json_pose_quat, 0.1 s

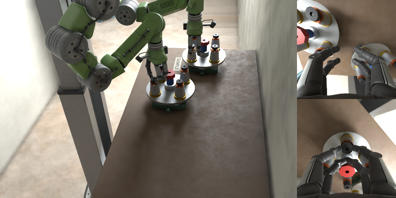R 235 -23 147, 0 1 -100, -58 82 1, 20, tips 18 -16 145, 18 20 146, -18 4 145, -18 -5 145. L 395 146 178, 0 0 -100, -5 -100 0, 33, tips 19 25 147, 18 -24 147, -18 -24 147, -18 24 147. Base. Camera 360 -1171 960, -12 77 -63, 99 8 -8
{"right": {"position": [0.235, -0.023, 0.147], "rotation": [0.001, 0.302, -0.953, -0.004], "gripper": 0.020, "thumb": [0.018, -0.016, 0.145], "index": [0.018, 0.020, 0.146], "middle": [-0.018, 0.004, 0.145], "ring": [-0.018, -0.005, 0.145]}, "left": {"position": [0.395, 0.146, 0.178], "rotation": [0.002, 1.000, -0.023, 0.000], "gripper": 0.033, "thumb": [0.019, 0.025, 0.147], "index": [0.018, -0.024, 0.147], "middle": [-0.018, -0.024, 0.147], "ring": [-0.018, 0.024, 0.147]}, "base": [0.000, 0.000, 0.000]}

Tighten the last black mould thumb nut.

{"right": {"position": [0.237, -0.026, 0.146], "rotation": [0.000, 0.300, -0.954, -0.001], "gripper": 0.005, "thumb": [0.019, 0.010, 0.131], "index": [0.016, -0.022, 0.121], "middle": [-0.018, -0.033, 0.116], "ring": [-0.018, 0.033, 0.117]}, "left": {"position": [0.396, 0.145, 0.178], "rotation": [0.001, 1.000, -0.023, 0.000], "ring": [-0.018, 0.025, 0.147]}}
